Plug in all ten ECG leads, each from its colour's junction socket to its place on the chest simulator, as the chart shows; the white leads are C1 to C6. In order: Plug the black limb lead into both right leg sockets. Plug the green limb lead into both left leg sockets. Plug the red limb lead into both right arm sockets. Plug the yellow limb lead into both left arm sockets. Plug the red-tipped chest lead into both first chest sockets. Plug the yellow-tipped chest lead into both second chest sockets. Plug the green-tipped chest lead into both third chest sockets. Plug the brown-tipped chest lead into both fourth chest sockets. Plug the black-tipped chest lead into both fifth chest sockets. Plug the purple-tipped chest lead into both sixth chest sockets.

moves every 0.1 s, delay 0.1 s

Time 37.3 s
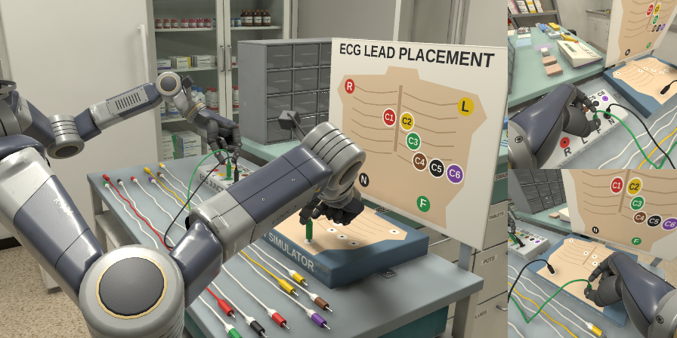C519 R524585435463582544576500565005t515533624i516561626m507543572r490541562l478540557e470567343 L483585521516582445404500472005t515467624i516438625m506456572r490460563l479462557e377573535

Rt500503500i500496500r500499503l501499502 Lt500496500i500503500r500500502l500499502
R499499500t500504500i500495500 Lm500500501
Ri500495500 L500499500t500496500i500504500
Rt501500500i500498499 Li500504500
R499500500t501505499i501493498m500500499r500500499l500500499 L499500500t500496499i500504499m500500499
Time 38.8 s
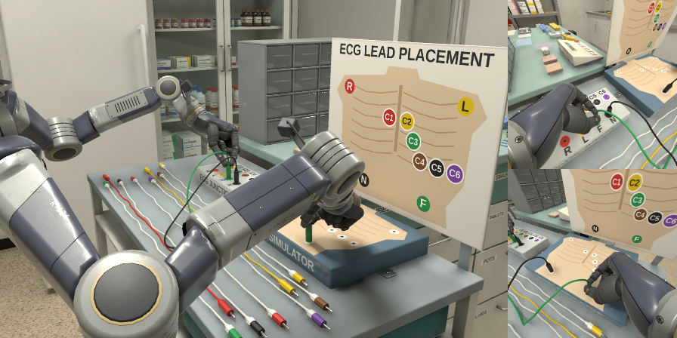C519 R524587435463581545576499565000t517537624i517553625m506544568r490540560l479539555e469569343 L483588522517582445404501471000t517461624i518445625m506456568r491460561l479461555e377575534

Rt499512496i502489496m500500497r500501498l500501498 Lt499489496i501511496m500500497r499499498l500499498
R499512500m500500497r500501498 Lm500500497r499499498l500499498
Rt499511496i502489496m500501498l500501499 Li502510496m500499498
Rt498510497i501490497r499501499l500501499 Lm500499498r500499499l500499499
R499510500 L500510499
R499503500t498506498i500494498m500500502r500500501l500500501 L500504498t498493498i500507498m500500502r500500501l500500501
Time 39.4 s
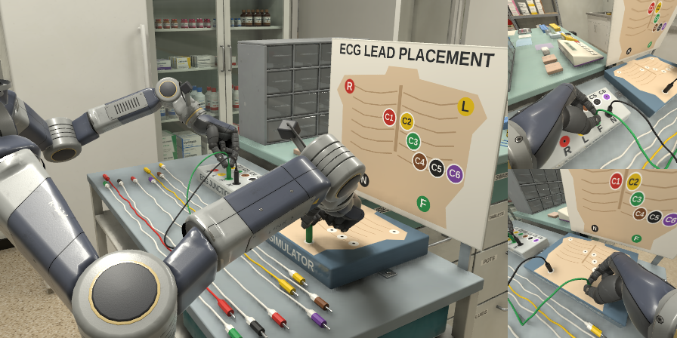C519 R524588434463581545576498565000t518538624i517554625m506545563r490541557l478541551e469569343 L483588522518582445404501471000t518461624i517445625m506455563r490459557l478459551e377575534

R499496500t498500499i500502499m500497505r500499504l500499503 L500495499t497501500i499500500m500501507r500500504l501503503
R502487496t498496500i499507500m500499509r500499508l501498507 L497487504t498506501i499495501m500501506r500501508l501503506
R504478490498500499500t498496500i499507500m500500505r500499507 L493479510502500500500t498506500i499494500m500501508r500501507l501501506e498486508
R501473487494501495500t499496501m500500503 L485471513508499502500e495477513
R496473488489502491500m500500502r500500502l500500502 L478469512514498506500t500502500r500500502l500500503e494472515
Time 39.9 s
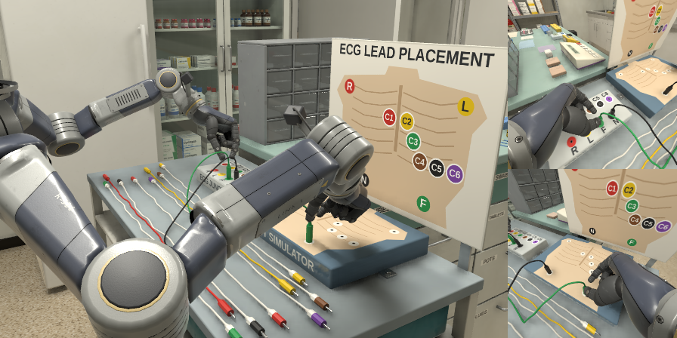C519 R526581432464583542576500565003t515534624i516560625m506544571r490540565l479539558e471565342 L482582526516584447404500471003t515466624i516440625m506457572r490460565l479461558e377572536

R491475490486502489500t500499500 L472472509516497507500m500500502e490473514
R486479490485502489500m500500502 L468479507517497507500l500500501e485476512
R481485489485502489500m500500502 L464487507517498507500
R477492487486502489500 L462493506516498507500
R475497486486502490500e494480488 L461499506516498507500
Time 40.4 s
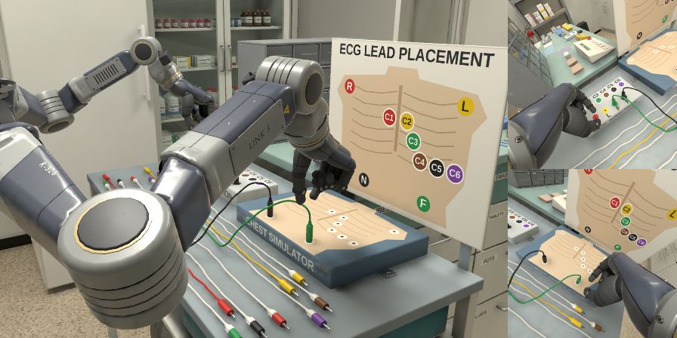C519 R520571425484597519579501562005t515532624i516561625m506543574r490540566l479539559e471550336 L464570531506597477406498466005t515467624i515439625m506457575r490460566l479461560e369559543

R475500486486502490500e494478489 L461502506517498507500
R476503486485501489500e495479491 L461504507517497507500
R476504486485501489500 L461505507516497507500
R475505487485502490500 L462505506516498508500
R475506487486502490500 L462505506517498508500e477489500
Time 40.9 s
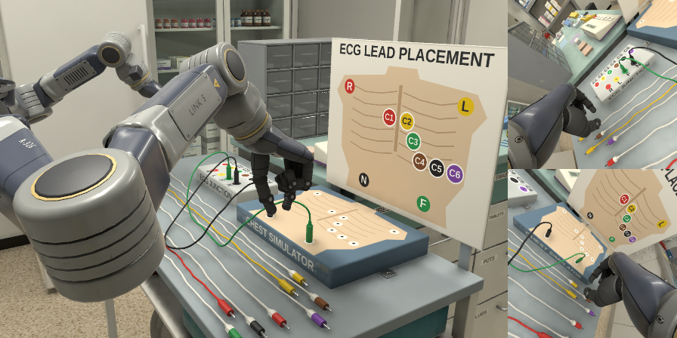C519 R507572416505599491581501558005t515532624i515561625m506544574r490540566l479539559e468539329 L442572536494599508408498460005t515467624i515439625m506457575r490460566l479461560e355554544

R476507487486502490500 L462505506517497507500e475489499
R476508486485502490500 L461505506516497507500e476491497
R476510487485502490500 L461506507516497507500e474493496
R478512488485502489500 L462507507517497507500e475493495
R480516488485502489500 L463510507517497507500e476494493
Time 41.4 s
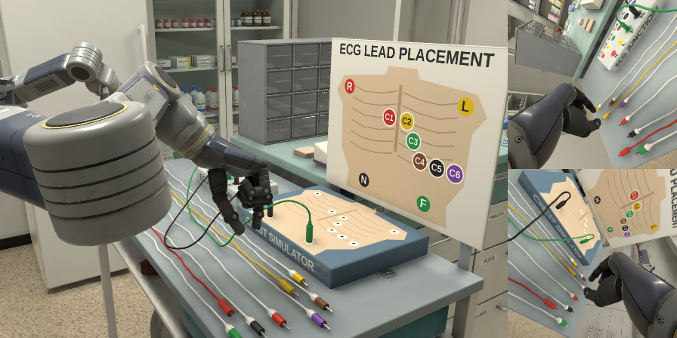C519 R495577408524590464584500555005t515532624i515561625m506544574r490540566l479539559e470530332 L421575542480590539411500455005t515467624i515439625m506457575r490460566l479461560e341550543

R481519489486502490500e521489533 L464513507517498507500
R483522492486502490500e525489546 L467520505516497508500
R486524494485502489500e528492558 L471527504516497508500
R491526496485503489500e526502564 L479534503517497507500
R494527497486503490500e520510563 L487537501516498506500
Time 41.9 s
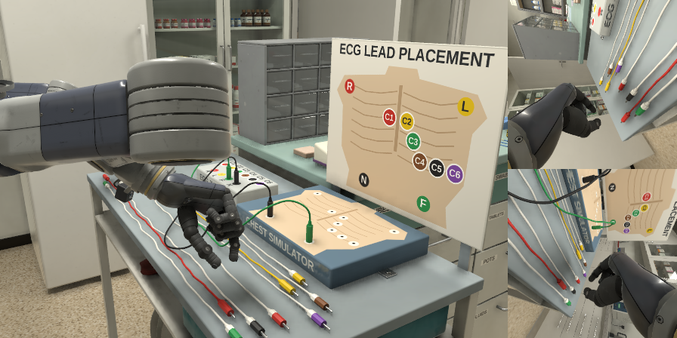C519 R487588402539570441585496552005t515532624i515561625m506544574r490540566l479539559e482523353 L402585546466570563413502450005t515467624i515439625m506457575r490460566l479461560e329548539

R496526498490501493500e511511551 L494532499511499505500
R498522499494501496500e505508537 L498525498507499503500
R498513499497501498500e503504520 L499514498
Re501501506
hold
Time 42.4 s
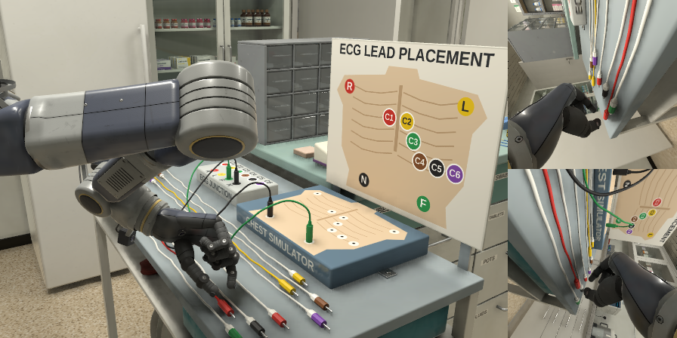C519 R486598402545557431586494551005t515532624i515561625m506544574r490540566l479539559e488528378 L400599546461557572414505449005t515467624i515439625m506457575r490460566l479461560e336553541

hold
R500500499
hold
hold
hold
R499506499 L500505499
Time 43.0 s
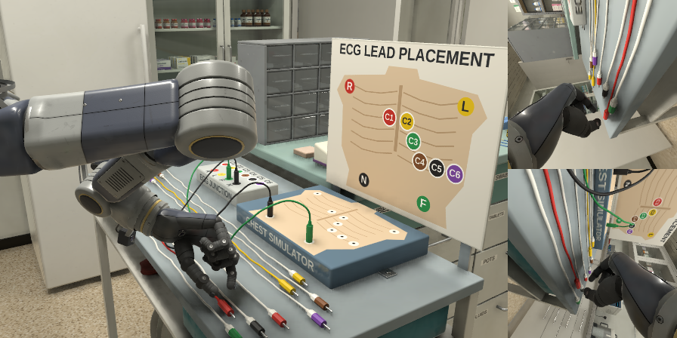C519 R486598401544557431586495551005t515532624i515561625m506544574r490540566l479539559e488528378 L400598546461557572414505449005t515467624i515439625m506457575r490460566l479461560e336553541

R499511499 L500510500
R499513499 L500512500
R500512500500501500500 L500511499
R499510499 L499509499
R499507499 L499507499
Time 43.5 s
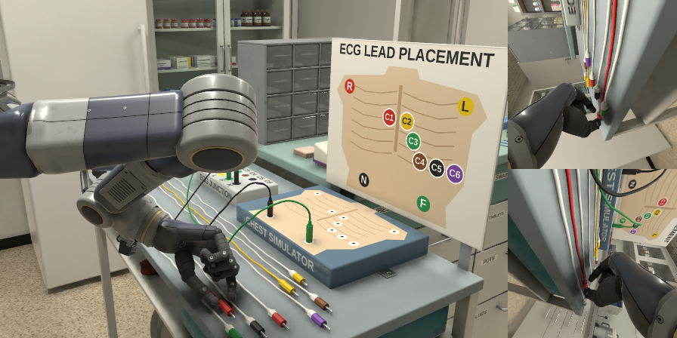C519 R486603401544557431586495550005t515532624i515561625m506544574r490540566l479539559e488532379 L400603546461557572414505449005t515467624i515439625m506457575r490460566l479461560e336555540

hold
hold
Ri500499500
Rt502500501 Lt503501500
Rt503500501
